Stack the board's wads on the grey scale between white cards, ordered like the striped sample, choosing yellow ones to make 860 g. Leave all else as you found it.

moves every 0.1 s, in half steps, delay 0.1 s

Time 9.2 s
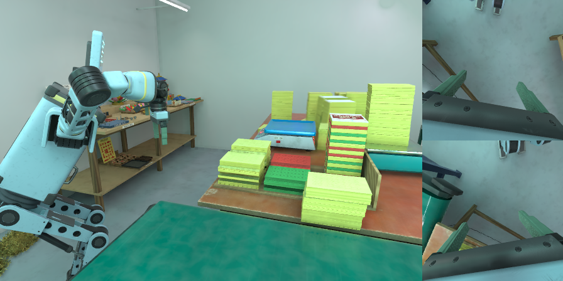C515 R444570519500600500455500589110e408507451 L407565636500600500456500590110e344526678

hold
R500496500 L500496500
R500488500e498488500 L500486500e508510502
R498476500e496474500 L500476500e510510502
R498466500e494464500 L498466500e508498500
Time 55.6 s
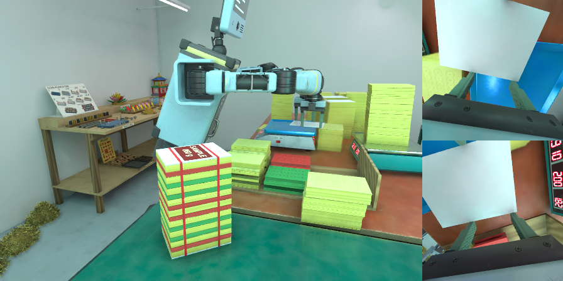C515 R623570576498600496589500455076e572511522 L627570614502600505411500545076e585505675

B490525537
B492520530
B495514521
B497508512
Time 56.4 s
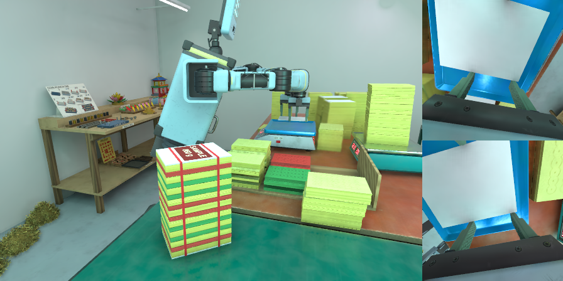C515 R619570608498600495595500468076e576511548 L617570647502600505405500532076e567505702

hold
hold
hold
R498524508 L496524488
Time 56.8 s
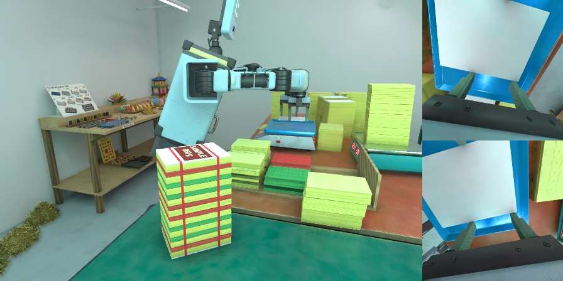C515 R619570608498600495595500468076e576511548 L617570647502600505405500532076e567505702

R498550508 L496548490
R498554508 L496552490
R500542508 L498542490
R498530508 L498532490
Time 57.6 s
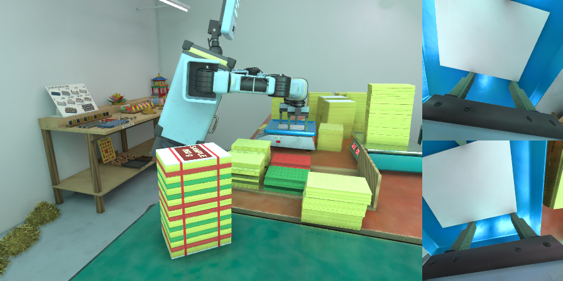C515 R618583608499600496595500467076e575518548 L617583647502600505405500532076e567511701

R492502486 L502500510
R487484474 L490482496
R477466460500496500500 L475464471500498500500
R463462441 L457462443500496500500
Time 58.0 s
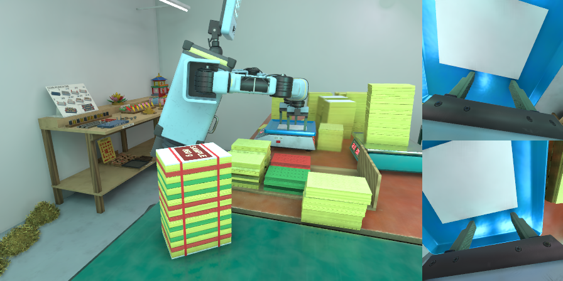C515 R616582605499600497594500467077e577517542 L616581647501600504405500533076e567511702

R450472423500496500500 L444472423498496500500
R444480415500496500500 L436480417498496500500e519484468
R442484415500496502500 L436486419500496502500
R440488415 L436488417
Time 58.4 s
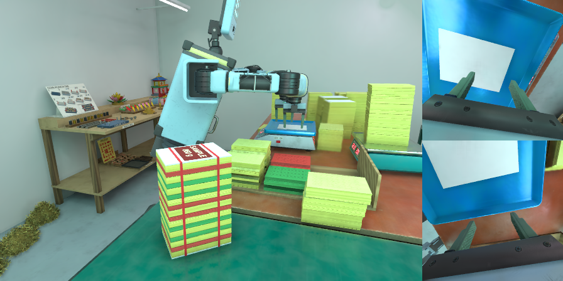C515 R606575590500600497595499470077e577513521 L605575632502600503405501530076e569507698

R442490417500498502500 L438488417498498500500
R442490417500498500500 L438490417498496500500
R440490415500496500500 L436492417
R440492415 L436494417500498502500
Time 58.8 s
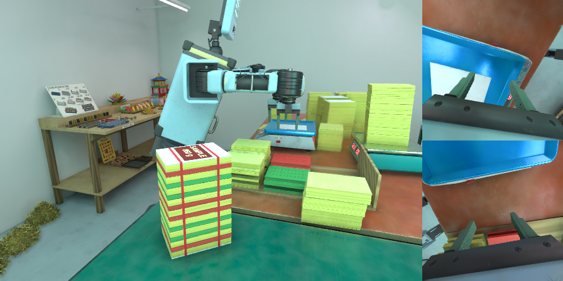C515 R593573572500600498596499472077e572511499 L591572614501600503404501527076e574506687

R440494415500498502500e450490413 L436494415500498502500e520492422
R442494415500498502500 L438494417500498500500
R442492415500498502500 L440492419500498500500
R444494419500498502500 L440494421498498502500
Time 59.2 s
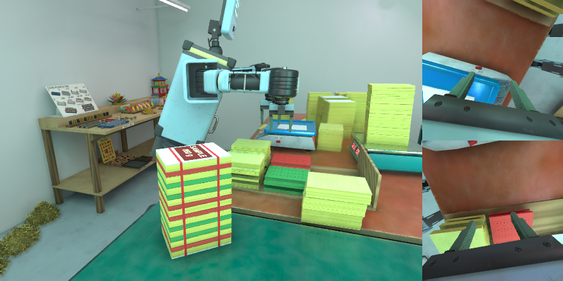C515 R580571553500600498597499474077e560509480 L577571595501600503403501526076e579505670

R449494429 L446494427
R469498457 L469498457
R490500486 L490500488
hold
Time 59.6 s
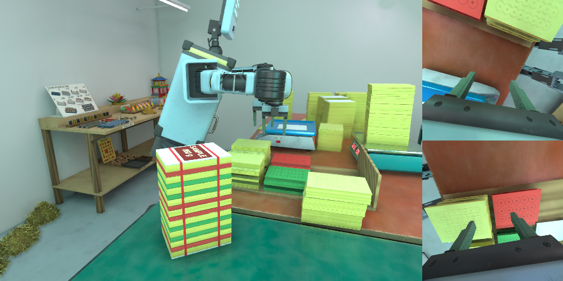C515 R569570538500600498597500475077e547510466 L566570581501600502403500525076e580505655

L502500502500500500500
hold
hold
B496498497
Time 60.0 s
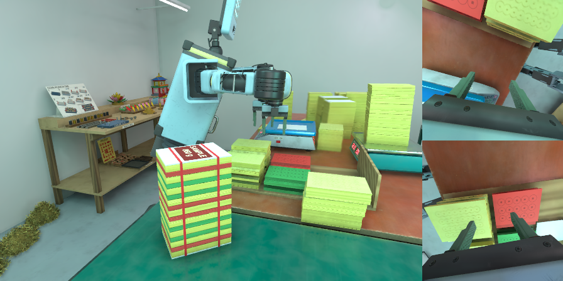C515 R569570538500600498597500475077e547510466 L566570581501600502403500525076e580505655

B486491489
B473483480
B464478473
R490498494 B463478472
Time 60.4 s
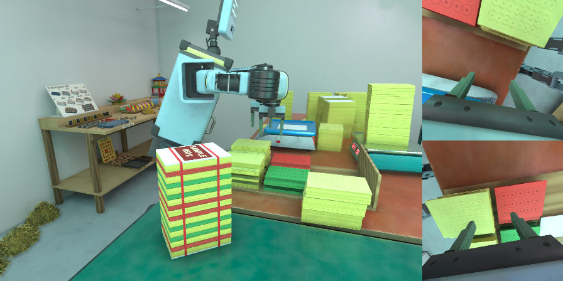C515 R565570535499600498596500473077e537510461 L563570577500600502404500527076e576505648

B470482477
B483490488
hold
hold
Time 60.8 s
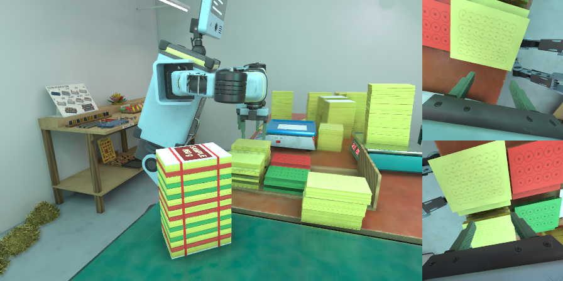C515 R543570519500600498594500466077e514510450 L544569562501600502406500534076e566505634

hold
hold
hold
hold
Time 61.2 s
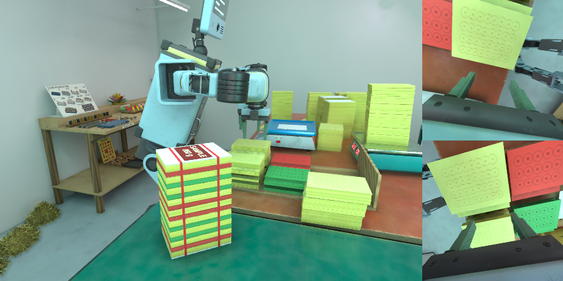C515 R545570520499600498594500466077e515510450 L546570563501600502406500534076e566505635

hold
hold
hold
hold
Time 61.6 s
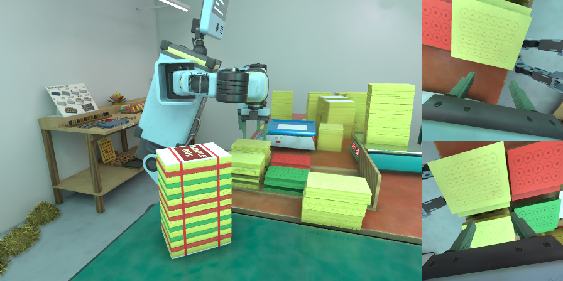C515 R544570520499600498594500466077e515510450 L545570562501600502406500534076e566505635

hold
hold
R502536504 L502536500
R504568506 L504568498
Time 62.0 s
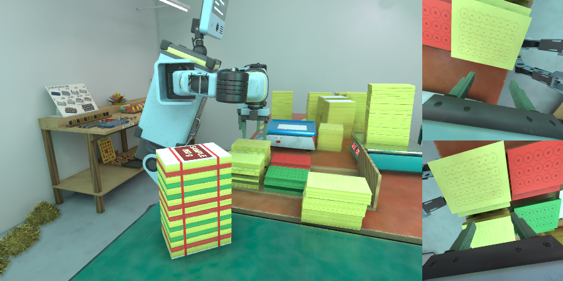C515 R544570520500600498594500466077e515510450 L545570562501600502406500534076e566505635

R504568504 L502568498
R504548502 L500548498
R504526510 L496526492
R506508518 L492508482
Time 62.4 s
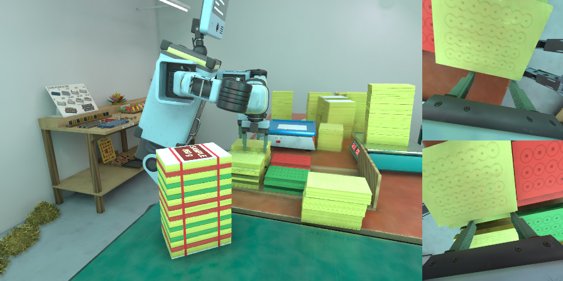C515 R545584521499600498594500466077e517516452 L546584562501600502406500534076e566513633

R506500518 L492500482
R506496516 L494496484498502500500
R508482520502502498500 L498482490
R511466528e522480514 L506468504496504502500
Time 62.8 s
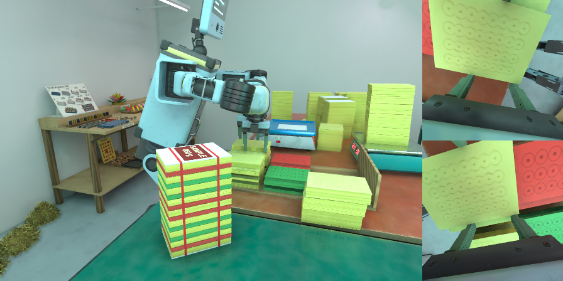C515 R546584523499600497594500466077e519517454 L545584560502600504406500534076e565513630

R525462551504504498500 L523464530496506502500
R539468573504506500500 L539466557
R546474587502506500500 L548474573498506502500
R550478591 L552478579498506500500
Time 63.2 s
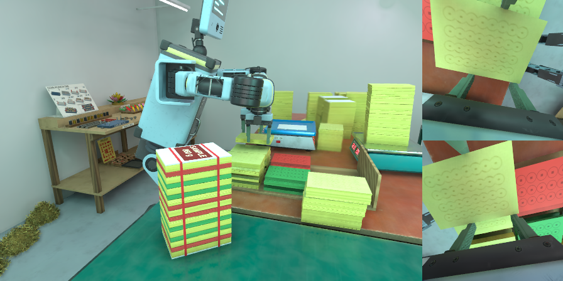C515 R552577534499600497593500464076e528514461 L551577569501600503407500536076e567510640

R552482593502504498500 L552482581498506500500e494480596
R550484593502504498500e554490585 L552484581e488482594
R550486591502504498500e548490587 L552486581498504500500e482488590
R552486593502504498500e542494589 L554486583498504500500
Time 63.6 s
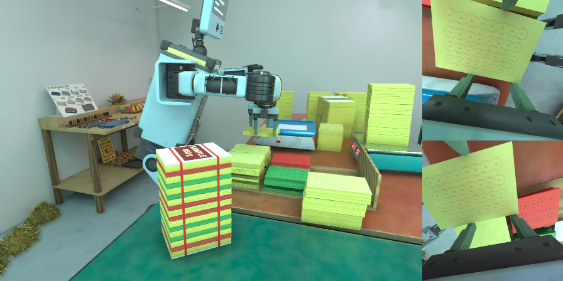C515 R563573553499600497592500461076e541513478 L563573588501600503408500539076e566506660

R550490593e536498591 L552490583
R552488591504502498500 L552488581498504500500
R550490589504504498500 L552490581
R542490579 L545490571
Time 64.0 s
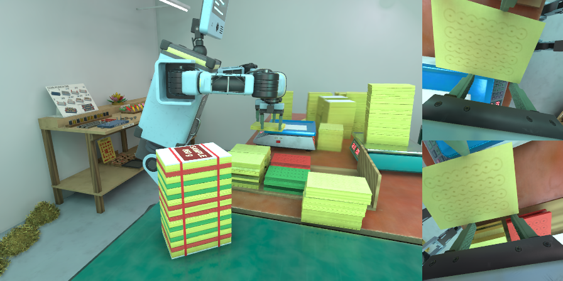C515 R574572571499600497591500459076e549512498 L575571607501600502409500541076e560505678

R527492551 L527492543500502500500
R510496520
hold
L498498494
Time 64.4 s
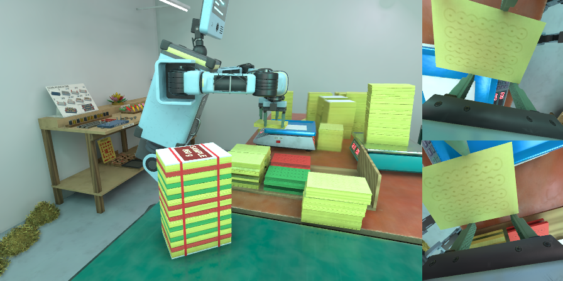C515 R579571580499600497591500458076e552512509 L580571615501600502409500542076e556505686

hold
hold
B504500502
B516500508
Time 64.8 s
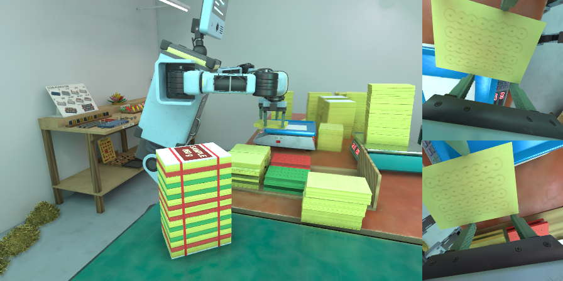C515 R579571579499600498591500458076e552512509 L580571615501600503409500541076e556505686

B532501516
B545502522
B551502524
B548501523
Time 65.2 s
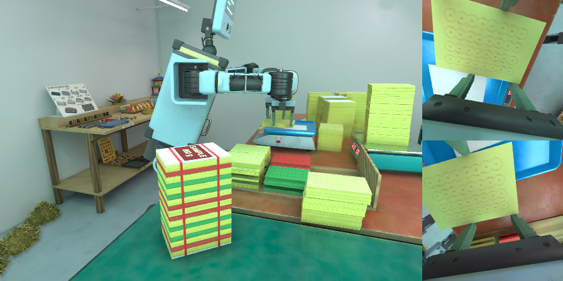C515 R594571584499600498593500463076e567512512 L593571620501600503407500537076e564505689

B538501519
B523500512
hold
hold
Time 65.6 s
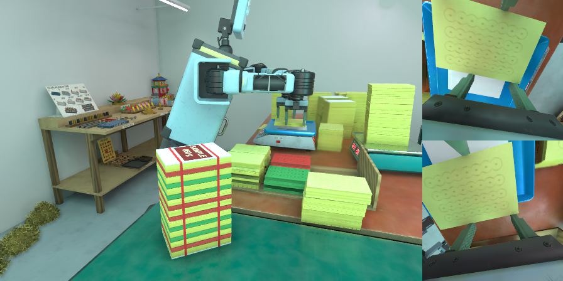C515 R609571589499600498595500468076e588512517 L607571625500600503405499532076e575505693

hold
hold
hold
hold
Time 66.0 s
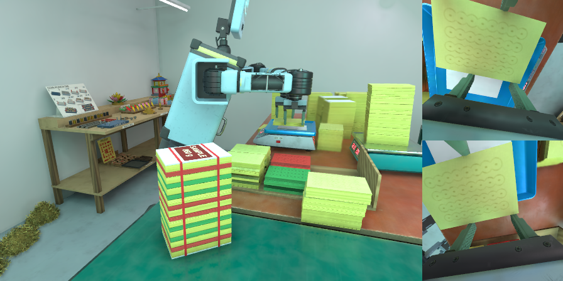C515 R607571589500600498595500468076e588512517 L605570624501600503405500532076e574505693

hold
hold
hold
hold
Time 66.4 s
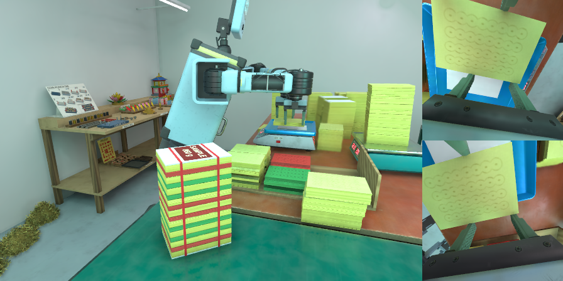C515 R608571589499600498595500468076e588512517 L605571624501600503405500532076e575505693

hold
hold
hold
R515500536 L515500526
R533502567 L533502559
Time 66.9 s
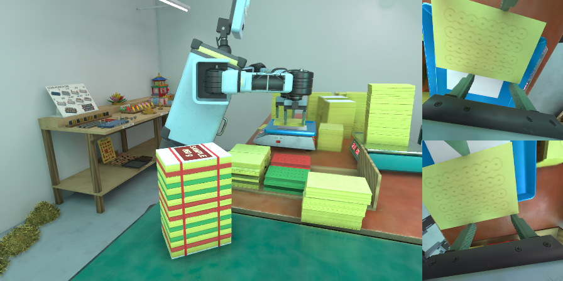C515 R608571590499600498595500468076e588512517 L606571625501600503405500532076e575505693

R540506583 L540508575
R540514583 L541514573
R531524565 L531524557
R521530544 L521532536
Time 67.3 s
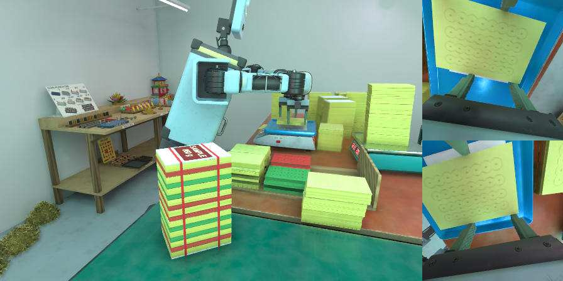C515 R617574606499600498595500468076e586514535 L614573641500600502405499532076e569506700

R511530526 L512532516
R504526512 L504526506
R498514498 L504514504
R494504488 L506502510
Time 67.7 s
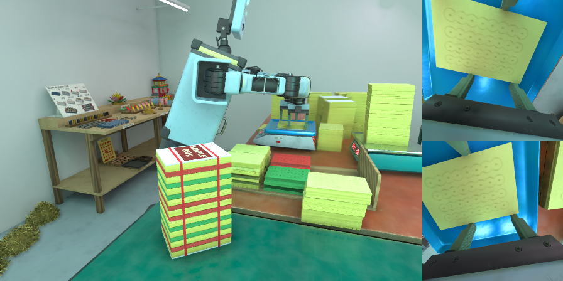C515 R619580610499600498595500468077e584517543 L616580645500600502405499532076e568510702

R494500482 L506498516
R494494480 L504494516
R492472476 L500472500e498482502
R491452466500502500500 L495450474500502498500e508472490
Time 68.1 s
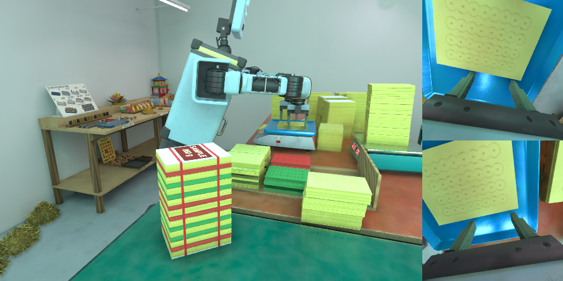C515 R617579606499600499595500467077e585517538 L617579648500600502405499532076e567510703

R483456438 L483456440e520478476
R474474413 L476474413e533488463
R472488399 L472488399e543494447
R472498397 L472498397e545496439
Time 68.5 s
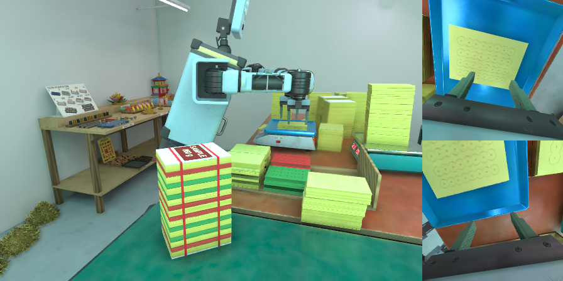C515 R614571594500600499594499467077e588512523 L614571636501600502406501533076e571505698

R470506397498502502500 L470506399
R470510397 L470510401
R470512397 L472512401
R470516397500500502500 L472514399500502502500
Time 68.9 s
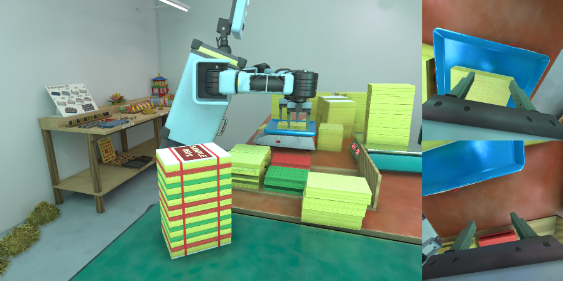C515 R606572569500600498594499466077e586512499 L607572611501600502406500533076e580505684

R470516399 L472514399
R470516399 L472516401e526506415
R472518399 L472518401e522506410
R472520401 L470520401
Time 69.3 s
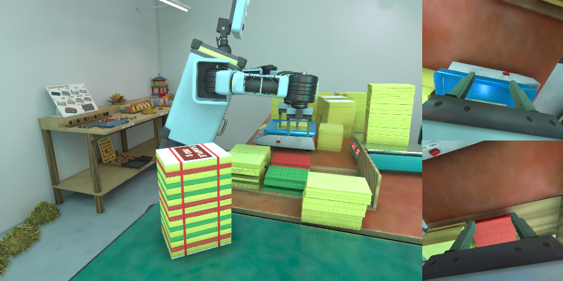C515 R600575546500600498594499466077e577514477 L601575589501600503406500534076e587508665

R470522401 L470522401
R472518399e430496423 L472518401
R470520399 L472520401
R472520401 L472522403
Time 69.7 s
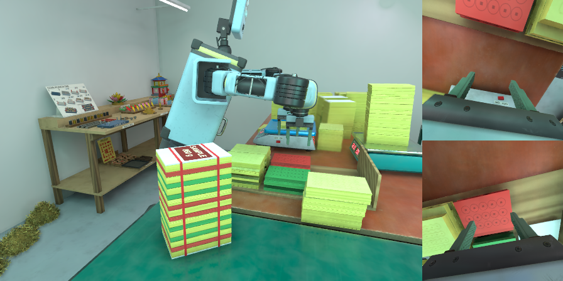C515 R593580524500600498594500466077e562515459 L594580567500600503406499534076e590511644

R472522405 L472522405
R474520415500502500500 L474518415
R485512450 L485510450498502498500
R496504484 L496504484
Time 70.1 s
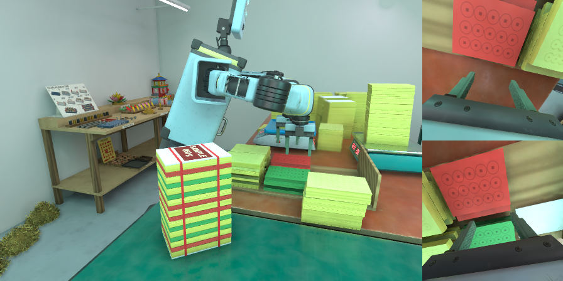C515 R588584506500600498594500465077e544515446 L589584549500600503406499534076e587515624

hold
hold
hold
hold
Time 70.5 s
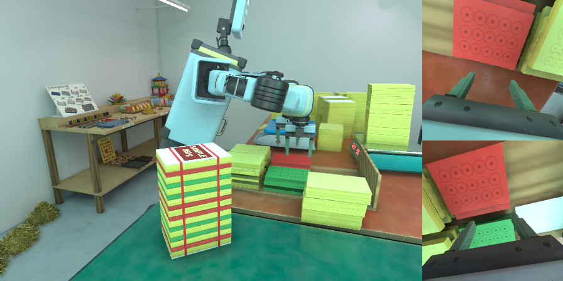C515 R587584505500600498594500465077e542515445 L589584547501600502406500535076e586516622

hold
hold
hold
hold
R500530504 L498532498
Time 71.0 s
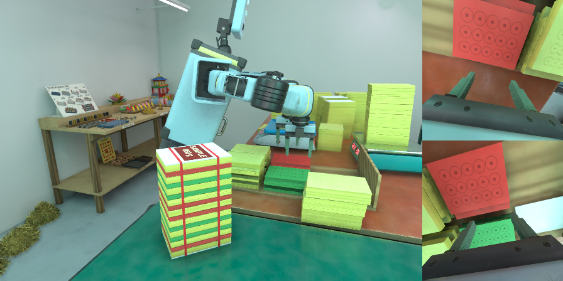C515 R587584504500600498594500465077e542515445 L588584547501600502406500535076e586516622

R500560508500500502500 L496560498
R500560506e516516510 L498560498500500502500
R502542504 L500542498
R504522510 L496524490
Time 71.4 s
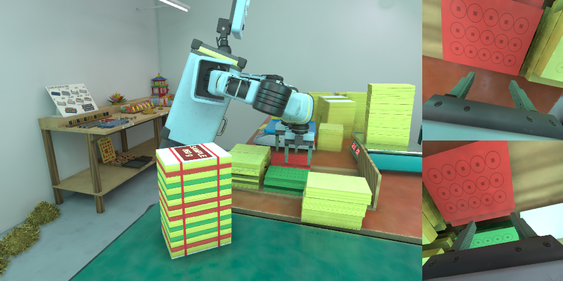C515 R587594506499600498594501465077e545518447 L588594547501600502406500535076e585521621

R504508518 L492508484
R506500516 L494500484
R508500516 L494500484
hold
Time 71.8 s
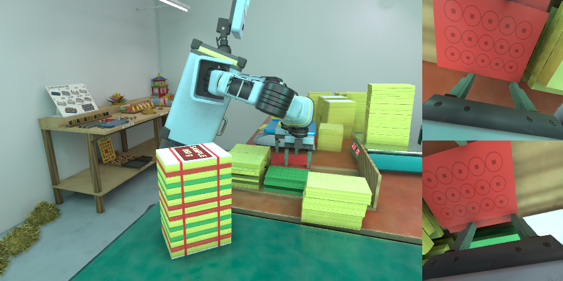C515 R588597507498600497594501465076e547520448 L588597545501600503406500534076e584523618

R504496514 L494496488
R504478514 L494478492
R504458518 L496458500
R509444540 L504444524
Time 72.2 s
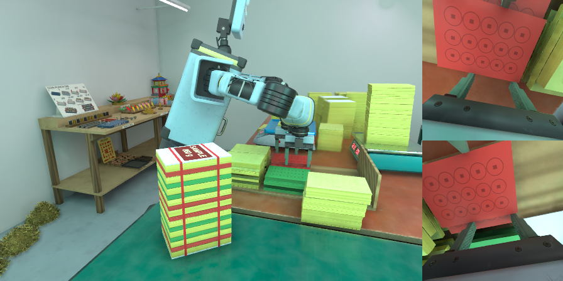C515 R588595509498600497594501466077e549519449 L587596545501600503406500534076e584522618

R517438564502500498500 L509438550498500502500
R522444584 L515444570
R524452595e569486555 L518452582
R522458600e573484568 L518460588498500502500
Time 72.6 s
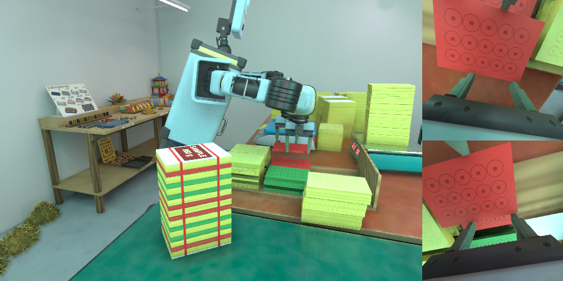C515 R591584520499600497594500466077e557517454 L590584555501600503406500534076e588515629

R524462601502500498500e568486573 L518464590
R524468605e566490581 L520468592
R524472603e558492581 L520470592
R524474605e554492587 L520474594
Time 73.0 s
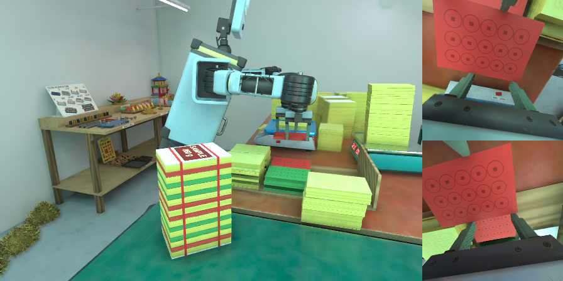C515 R596576540499600497594500466077e572514470 L594576576501600503406500533076e590509650

R524474603e546490587 L520474592498500500500
R524478605502498498500e542492593 L520478594
R524478607e536492597 L522478596
R524478607e528492597 L522478596
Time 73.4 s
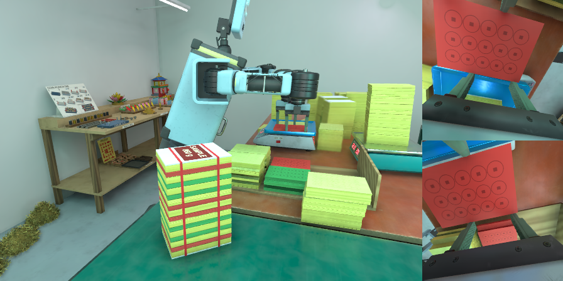C515 R601571562499600497594500467077e582512489 L599571597501600502406500533076e586506671

R522478602e520490596 L522478592
R522480598 L520480590
R518484590 L518484580
R511490556 L509490546
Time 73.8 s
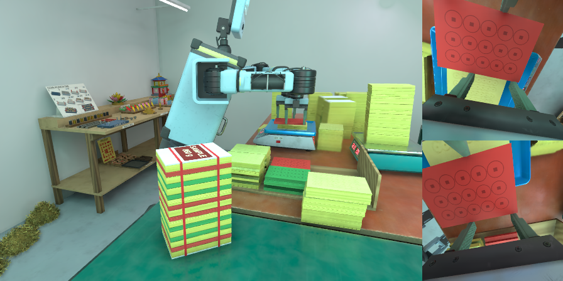C515 R606568580499600497594500467077e587510511 L604568616501600502406500533076e577504689

R504494522 L502494512500500500500
L500496496
hold
hold
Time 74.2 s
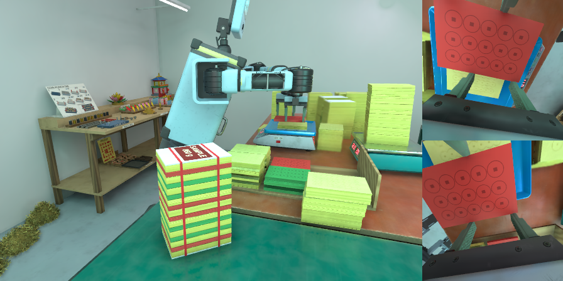C515 R608566589499600497595500467076e588510517 L606566625501600503405500532076e574504693

hold
R500498506
hold
R502498510 L502498500
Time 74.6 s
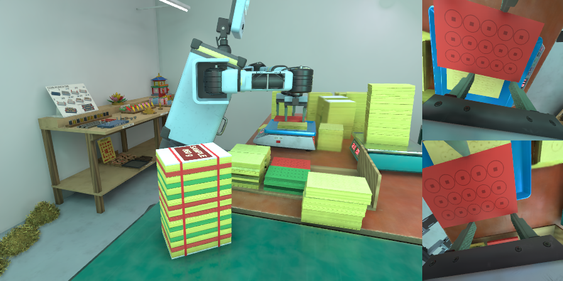C515 R608566590499600497595500467076e588510517 L606566625501600503405500532076e574503693

R515500536 L515500524
R531502565 L529504555
R538508581 L539510571e471502537
R538516581 L539516571e475502529
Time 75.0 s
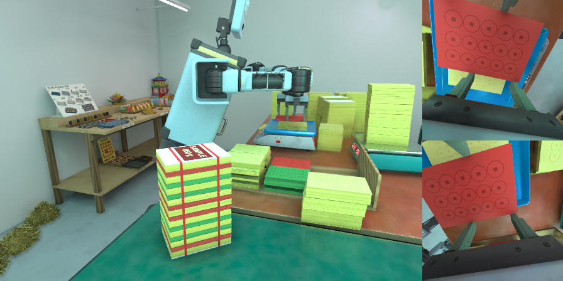C515 R612567596499600497595500467076e588510525 L609566631501600503405500532076e572504697

R531526563 L531526555
R519532542 L519532534
R510532524 L510532514
R504524510 L504524504
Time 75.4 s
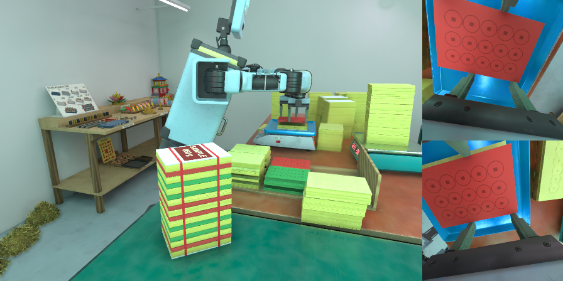C515 R618572609498600497594500467076e585513542 L616572644500600503405499533076e568506702

R498514498 L502514504
R494504488 L504504510
R494500482 L506500516
R494496480 L506496514
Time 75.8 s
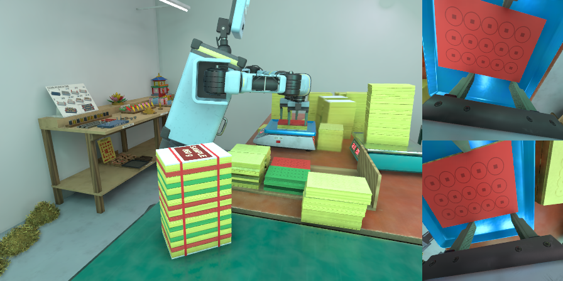C515 R618576609499600498595500467077e585515541 L617576646501600502405500533076e567508702

R494474476500498500500 L498472500500498500500
R493450468500496500500 L488448478500496500500
R485452444500494500500 L477452444500494500500
R478468418500492502500 L468468417500492500500
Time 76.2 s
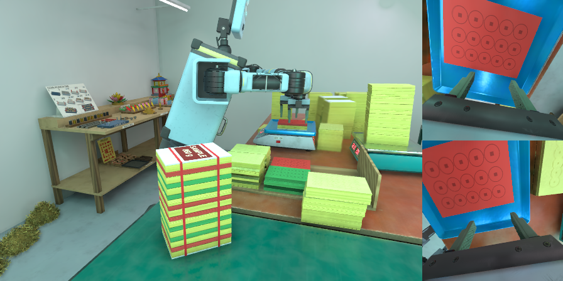C515 R617572604500600498595500468077e587512534 L617571646501600502405500532076e567506703

R476482403500492502500 L464482403500492500500e537484455
R474490399500494502500 L462490401500494500500e541484445
R472498401500494502500 L462498403500494502500e541492441
R470502401500494502500 L462502403500494502500
